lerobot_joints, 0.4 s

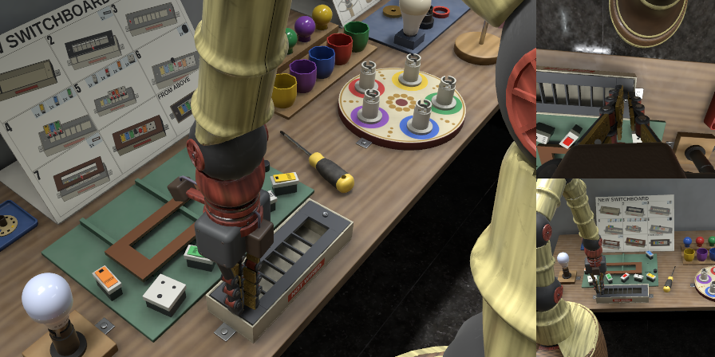R joints 13 7 46 111 0 16 155, 412 -86 839, 0 0 -100, -21 98 0, 7. Torso joints 248. Camera 27 243 1533, 51 -52 -68, -72 -69 -1
{"j1.pos": 12.9, "j2.pos": 7.3, "j3.pos": 45.5, "j4.pos": 111.1, "j5.pos": 0.0, "j6.pos": 15.6, "j7.pos": 155.2, "grip.pos": 5, "t1.pos": 248.3}

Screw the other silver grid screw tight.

{"j1.pos": 13.1, "j2.pos": 7.2, "j3.pos": 45.3, "j4.pos": 111.2, "j5.pos": 2.0, "j6.pos": 16.0, "j7.pos": 160.9, "grip.pos": 10, "t1.pos": 248.3}
